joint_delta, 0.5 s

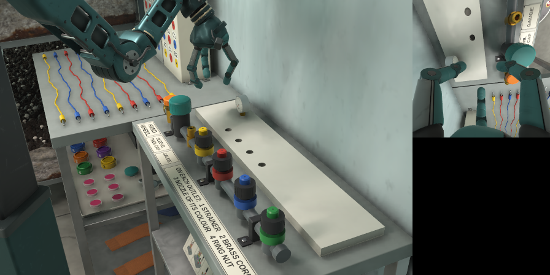R joints 15 34 87 -39 -104 -124, 526 -192 1010, -1 1 -100, -5 100 1, 66, tips 0 -41 153, 36 21 152, -36 21 152. Torso joints 766. Base. Camera -560 -565 1468, 82 30 -48, 32 -95 -5

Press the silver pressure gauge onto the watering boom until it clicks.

R543607218542705528499t500500500i500500500m500500500 B500500500
